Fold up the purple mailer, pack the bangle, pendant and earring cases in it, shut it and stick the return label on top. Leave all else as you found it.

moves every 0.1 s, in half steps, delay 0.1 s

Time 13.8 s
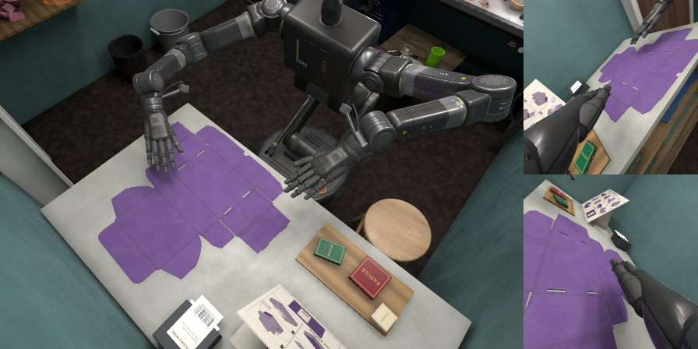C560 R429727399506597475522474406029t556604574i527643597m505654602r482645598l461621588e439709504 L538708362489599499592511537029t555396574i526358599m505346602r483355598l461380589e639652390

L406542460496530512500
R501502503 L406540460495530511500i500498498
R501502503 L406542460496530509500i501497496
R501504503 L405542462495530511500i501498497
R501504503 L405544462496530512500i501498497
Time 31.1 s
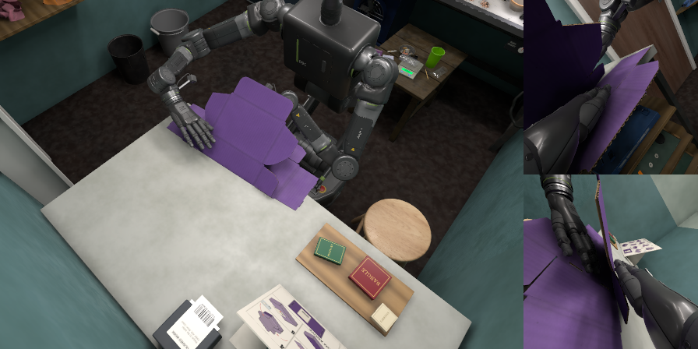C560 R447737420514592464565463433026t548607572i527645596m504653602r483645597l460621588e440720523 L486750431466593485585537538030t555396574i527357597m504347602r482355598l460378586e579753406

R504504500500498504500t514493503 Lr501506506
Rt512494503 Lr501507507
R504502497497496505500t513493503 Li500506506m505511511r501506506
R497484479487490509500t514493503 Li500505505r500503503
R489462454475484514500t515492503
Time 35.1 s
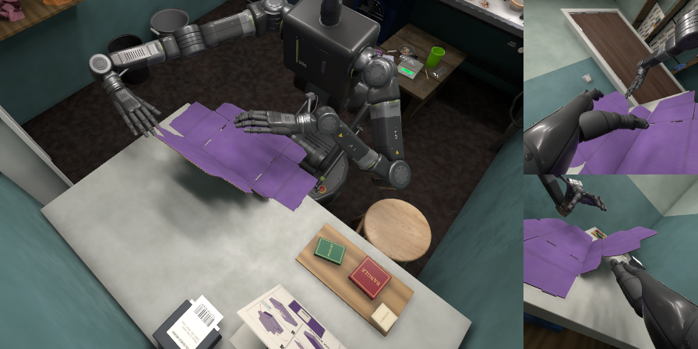C560 R407724424525593472562462431030t556604574i527645596m504653602r483645597l461621588e441693493 L498708406429570494570571506096t550508618i521370606m504366608r487366604l467376584e611735385

Lt468527490m500504500r501503501l502499499
Lt487511493
Lt496505495
Lt497502497
B495498502
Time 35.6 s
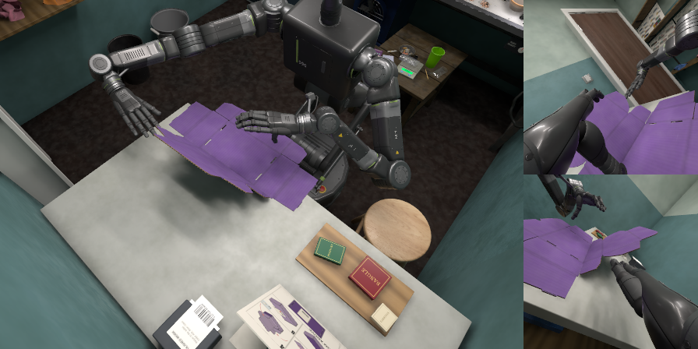C560 R407724424525593472562462431030t556604574i527645596m504653602r483645597l461621588e441693493 L498708406429571494570571506096t516536607i521371607m504370608r488369604l469375583e611735385

B483494506
B468489512
B457485517
B452483519
B452484518
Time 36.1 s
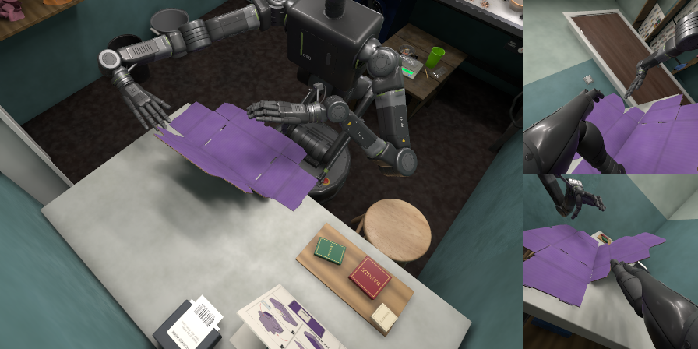C560 R417723434526593473565463434030t556604574i527645596m504653602r483645597l461621588e448693504 L510708420429570490570571509096t515536606i521371607m504370608r488369604l469375583e623735405

L496502496 B461487514
B474491510
B489496505
hold
Rl500499500
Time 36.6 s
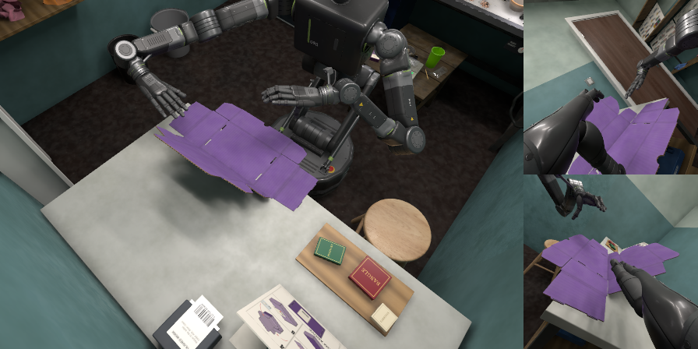C560 R425724441527593474567462436030t556604574i527645596m504653602r483645597l461621588e453693511 L517708430430570488570571511096t515536606i521371607m504370608r488369604l469375583e631735418

hold
hold
Rl499504495
hold
hold
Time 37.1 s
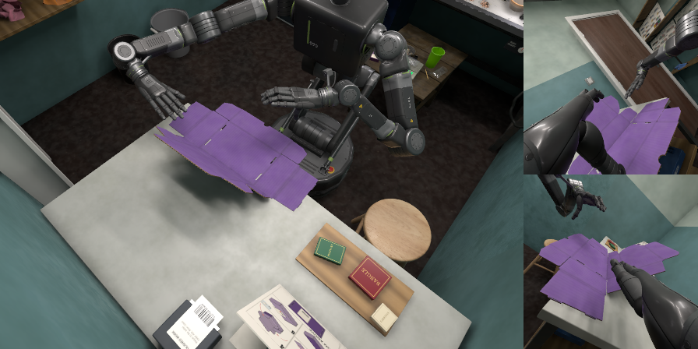C560 R424724441527593474567462436030t556604574i527645596m504653602r483645597l461620589e453693512 L517708430430570488569571511096t515536606i521371607m504370608r488369604l469375583e631735418

hold
hold
hold
R510500512 L503500504t500497503i500503503m500503503r500504503l501503504
R518502522501502503500 L502502505500502500500i500502502m500501501r500506505l502505506
R522504531503504504500 L503504508500504500500t500499501i500501501m500501501r500502502l500501501
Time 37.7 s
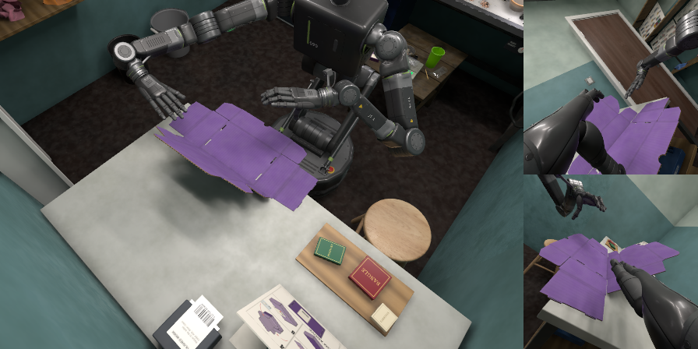C560 R425724441527593475567463436030t556604574i527645596m504653602r483645597l461621588e450698517 L517709429430570488570571512096t515535608i521372608m504371609r488371606l470376585e631735418

R524502532 L503504508t500495505i500505505m500505505r500505504l501503504
R525502530502504501500 L503504508500502500500t500490507i500508507m500508507r500503502
R524502528502504501500 L504506506500502500500t500491506i500504502m500502501r500504503l501503504
R524502528502504501500 L504504506500504500500t500502498i500502501m500501501r500501501l500500501
R522502527502502501500 L504504506500504500500t500499500i500505504m500506504r500506505l501504504
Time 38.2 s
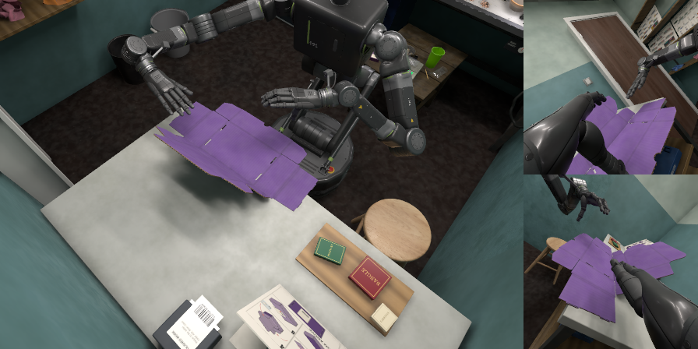C560 R430726449524594476566466433030t556604574i527645596m504653602r483645597l461621588e447708532 L517710431430571490570571510096t515526615i521379613m504377614r488377611l471380590e632735419

R523504525501502503500 L501504507t500495503i500509507m500511508r500511508l501509508
R526504520503502504500 L501506507500502500500t500492506i500511508m500512508r500512508l501511509
R532506511504502502500 L503508508500504500500t500493505i500511507m500511507l500511508
R535506502504502502500 L504508506t500495503i500506504m500506504r500506503l500505504
R539510493 L504508504500504500500t500496502i500507503m500505502r500506502l500504503
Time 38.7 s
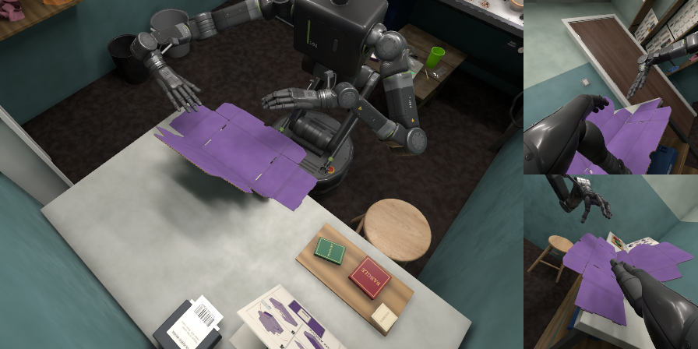C560 R436727453521595477565469431030t556604574i527645596m504653602r483645597l461621588e447712540 L517712433430571492570571508096t515520619i521391623m504391624r488389620l472393601e633735419

R544510484503502504500 L504510506t500493503i500506502m500506500r500507501l500504503
R548512475503502504500e503508499 L504512506500502500500t500490504i500505502r500504501
R553512466503500504500 L504512506500502500500t500489503i500504500m500506500r500506500l500504502
R556514459503500504500 L504512506500504500500t500491502i500502500m500506501r500506500l501506503
R560516451503500504500 L504514506t500494501i500504500m500506501r500506500
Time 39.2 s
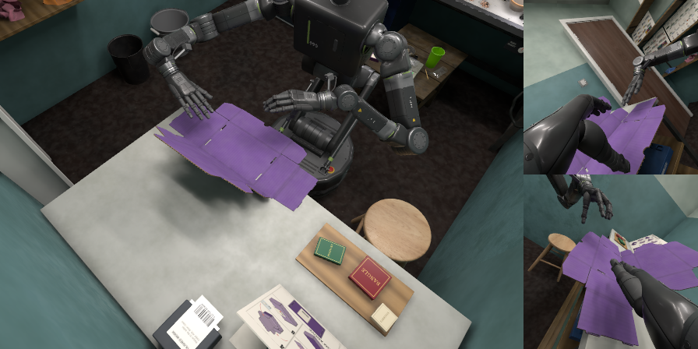C560 R447731448519596479565472429030t556604574i527645596m504653602r483645597l460621588e448715539 L518715434430571494570571506092t515507624i521401626m504399625r488399622l472399604e636736421

R561518450503500504500 L504516506500504500500t500495500i500504500m500506500r500505500
R559516449503500504500 L503516508t500494500i500506500m500506500r500507500l500505502
R559516449503500504500l500499500 L501516507t500491500i500509500l500508503
R559516449503500504500 L501514507500502500500t500495500i500510500m499506500r500506500l500508503
R561516450503500504500 L503514508500504500500t500496500i500509500r500505500l500507501
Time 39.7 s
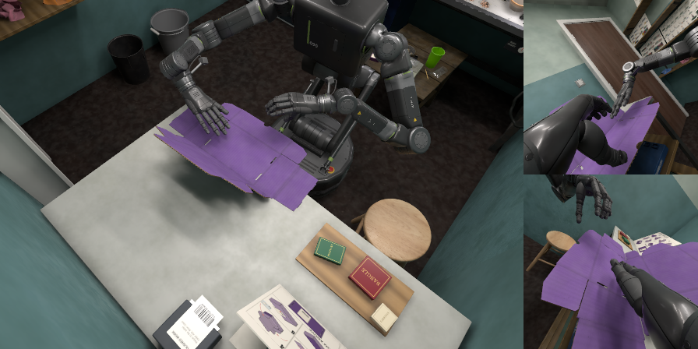C560 R461736435516597482566476428030t556604574i527645596m504653602r483645597l461620589e451718529 L518719435430571495571571504072t515496625i521410626m504408625r488409621l472409608e637737422

R557514452503500504500l499504495e514500458 L504514506t500497500i500503500m500505500r500505500
R540510469 Lt500497500i500502500m500505500r500505500
R518504487 Lt500497500m500505500
R503498499500500500500 Lt500496500
Lt500492500i500504500
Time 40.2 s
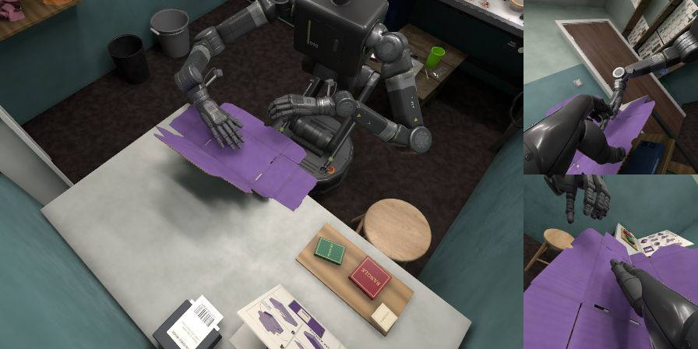C560 R471739427514598484566479428030t556604574i527645596m504653602r483645597l461620589e453718523 L518722436429571497571571503061t515492625i521417626m504416625r488416621l472414609e639738423

Lt500499500i500501500
R499510502 L502510501t500495500i500503500m500502500
R499532502 L502532501t500502500i500498500m500501500
R499552502 L502554501499502502500m501500500
R500556500 L499562497500502504500m500499500
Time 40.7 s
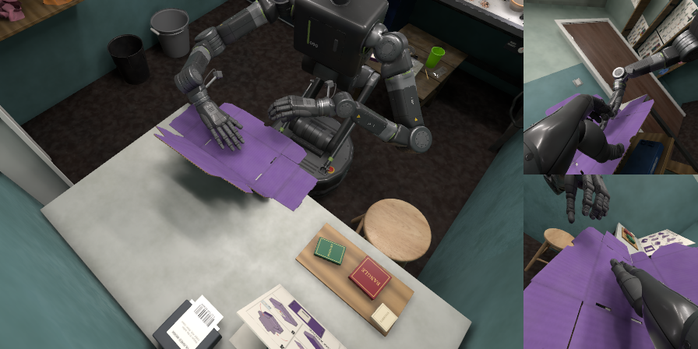C560 R470742427514598485566479428030t556604574i527645596m504653602r483645597l460620588e454720524 L518726436430571497571571503054t515487625i521418626m504418625r488416621l472414609e641739426

R500544500500502500500 L495556488501500507500
R501528503i499500500 L487544476499500511500
R501520503i500498502 L477530464499500511500
Ri500498502r499497504l500502497 L471510459
Ri500497503m500495506l500502497 L474496467
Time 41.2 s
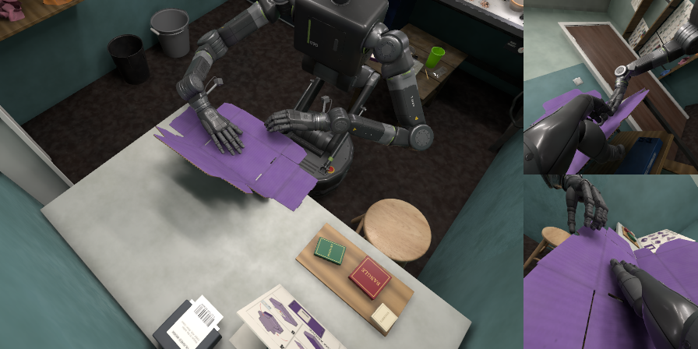C560 R470748427516597481565476428033t556604574i527646594m504657597r483647594l460621588e455723525 L516737432425566497566575502057t515489625i521417626m504417625r488416621l472414609e643741429

Rm500494507r499496505l500502496 L485494481
Ri500497503m499494507l499502496
Ri499497503m499494507
Ri500497502m499494508l500499500
Ri500497503m499493508
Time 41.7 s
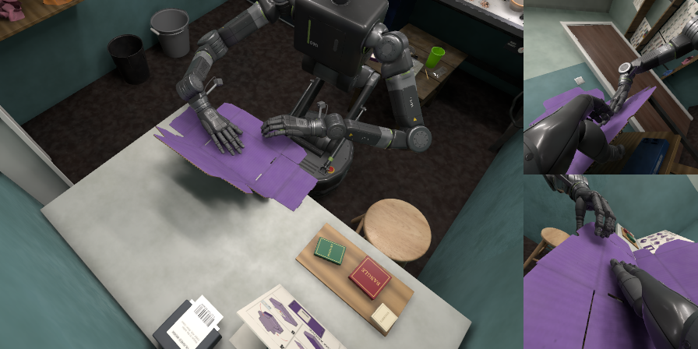C560 R471748427516597481565475429032t556604574i527645595m504656598r482646596l460621588e455724525 L512736428425566497566575503057t515489625i521417626m504417625r488416621l472414609e640740426

Ri500498501m499492509r499496504l500502497
Ri500498501m499493508l499504495 L500498500
Ri500499499m499491509r499496504 L498498499
Ri500499499m500491510
Ri500501497m500490510r500496505l500499500
Ri500500497
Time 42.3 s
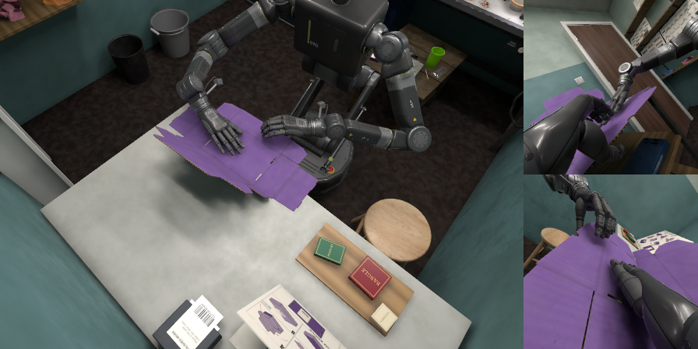C560 R471748426516597480565474429031t556604574i527645596m504655599r482645597l460621587e455724525 L512736428425566497566575503057t515489625i521417626m504417625r488416621l472414609e640740426

Ri500502495m500490511
Ri500502495r500495505l499504495 L500496500t500502500i500499500m500498500r499499500l500499500
Ri500499500 L497470501501498494500
Ri500498503m499488512l499504494 L494442499500496487500t499503500i500498500m500498500r500498500l500498500
Ri500498504m499488513r499495506l500502496 L483426494502492479500t499504499i500497500m500497500r500497500l500498500
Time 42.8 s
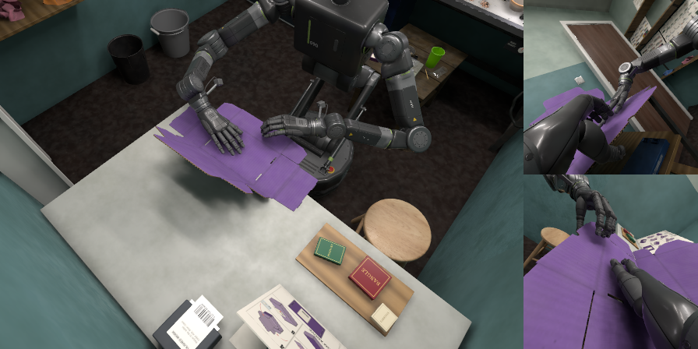C560 R471748426516597480565475429032t556604574i527646592m505656599r483646596l460621588e455724525 L512733428426568496567574503061t516492625i521416626m504416625r487415621l472413609e638739424

Ri500497505m499487514l500499500 L476432486503488472500t499503499i500496500m500497500r500497500l500497500
Rr500494506 L470444479503484466500t499503500i500495500m500495500r500496500l501498500
Rm500486514l499502497 L470456474504482464500t499501500m500497500
Ri500499502m500487513l499504495 L470466470503480466500t498503500i500495500m500495500r500495500l500496499
Ri500499502 L471476468505480467500
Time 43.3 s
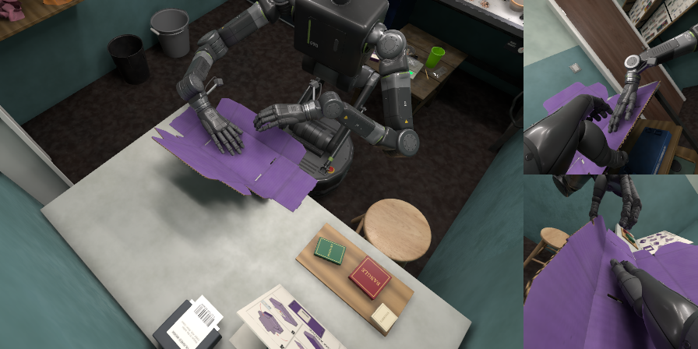C560 R471748426516597480565474429030t556604574i527644596m504655600r482644597l461619589e455724525 L507721423446584491582555515076t516501624i521410626m504410625r487410621l473410609e618731413

Rm500486514r500495506 L474484467507480468500t497503500i500495499m500495500r500494500l499494498
Rr500494506 L477488466509478469500t497501501i500497500r500497500l500497499
Ri500498502r500495506 L481496466509478469500t497503500i500495500m500495500r500495500l500496498
Rm501485514l500502497 L486504466508478470500t497499501i500498500m500497500r500497500
L494516468510478471500t497500500i500496500m500495500r500495500l500496498
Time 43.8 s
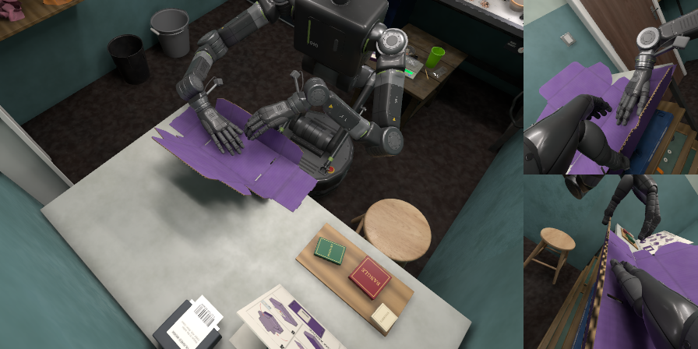C560 R471747426516597480565474429030t556604574i527644596m504655601r482645598l460621588e455724525 L502719415471595490589530534090t516508624i521403626m504403625r487403622l472404607e601721409

Ri501498503m501485515r501495505 L503528470512478470500
L514544471512478470500t495499500i500496500m500496500r500497500l499495498
Rm501485515 L521554475513482473500t495497501r500498500
Ri500497503m501485514 L522558482511486478500
Ri500497503 L517556488507492486500t497495501
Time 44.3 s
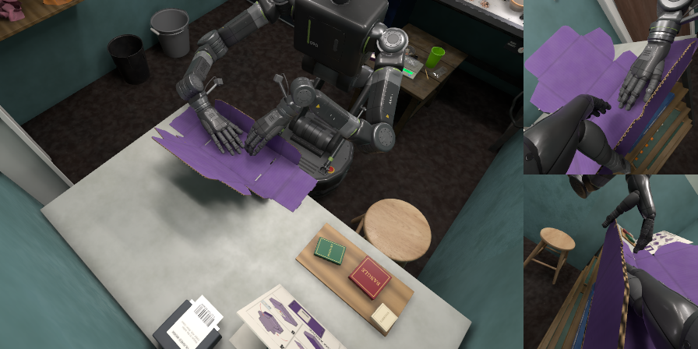C560 R471747426516597480565474429030t556604574i527644597m504654601r482644598l461621588e455724525 L505726409494600497586507550096t515512623i521398625m504398625r487398622l472400604e596718409

Rr500496504 L510556494t498495501
Ri500498502m501484514 L504556497t499495501
L501538498
Ri500499501m501484514 Lt501498501
Rm502484515
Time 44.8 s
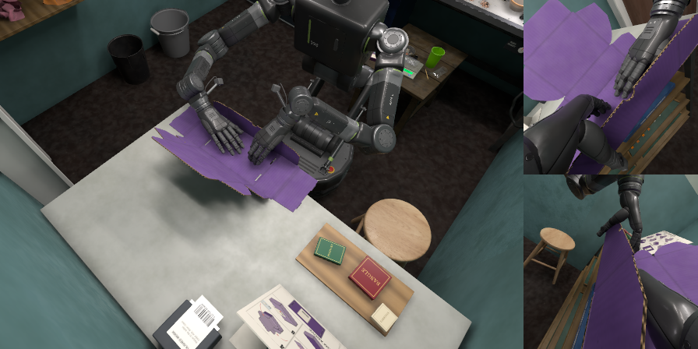C560 R471747426516597480565474428029t556604574i526643597m503653601r482644598l461621588e456723525 L507734408497600498584503553094t512507624i521398625m504398624r487398622l472399604e599722410

Rr501497503 L501530498505500494500t501499500
Rr502497503 Lt501499500i500501500
Lt501500500
Ri501498502r502497504 Lt501501500m501499503
Rm502483516
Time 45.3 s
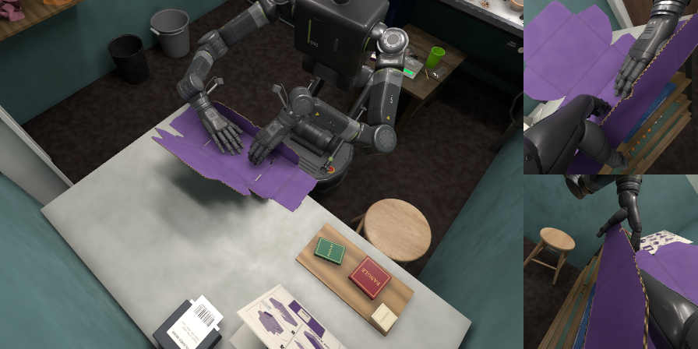C560 R471747426516597480565474428030t556604574i526644597m504654601r482644598l461621588e455724525 L507735408496600497584505554093t514506624i521398625m504399624r487398622l472399604e599722410

Lt501500499
hold
Rr501497503 Lt501499500
Rm502483516 Lt500498501
Ri501499502r501498503 Lt500497501
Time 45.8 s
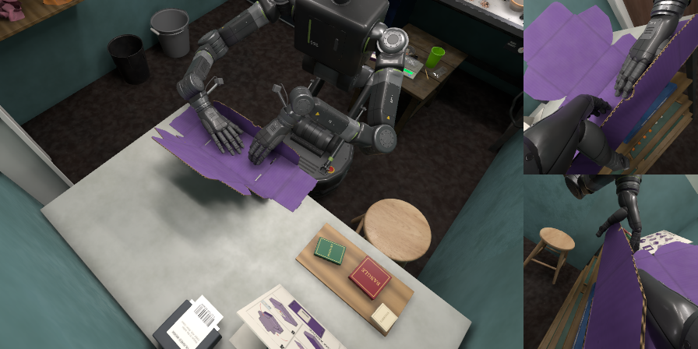C560 R471747426516597480565474428030t556604574i527643597m504654601r482644598l461621588e455724525 L507734408496600497584505554093t516507624i521399625m504399625r487398622l472399604e599722410

Rm503482516
R496514503r501498502
R498482504i501497503 Lt499499500m500498501
R495446506i501497503
R479420521i500501499m502485513 L501528498
